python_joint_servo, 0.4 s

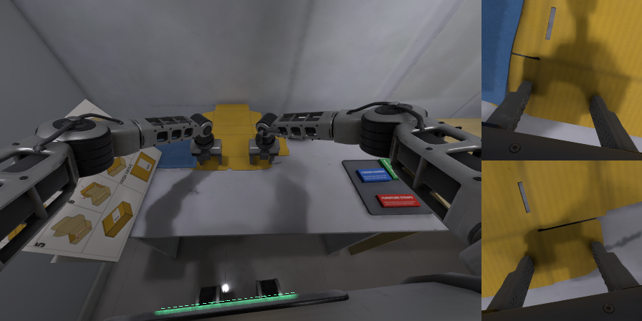R joints 75 20 -106 63 -99 61 -126, 538 -132 16, 10 -1 -99, -8 -100 0, 70. L joints 75 9 -109 51 87 -60 42, 555 80 16, 10 -1 -100, -8 -100 0, 70. Torso joints 444. Base. Head -5 50. Camera 115 -7 544, 64 -6 -77, -9 -100 0
right.servo_j([1.302, 0.346, -1.856, 1.107, -1.733, 1.061, -2.205])
right.gripper.move(0.070)
left.servo_j([1.307, 0.156, -1.894, 0.890, 1.520, -1.051, 0.729])
left.gripper.move(0.070)
torso.move(0.444)
base.move(0.000, 0.000, 0.000)
head.move(-0.092, 0.880)

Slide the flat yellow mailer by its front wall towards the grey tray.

right.servo_j([1.308, 0.413, -1.886, 1.269, -1.793, 1.049, -2.089])
left.servo_j([1.320, 0.227, -1.922, 1.082, 1.453, -1.032, 0.870])
head.move(-0.091, 0.878)
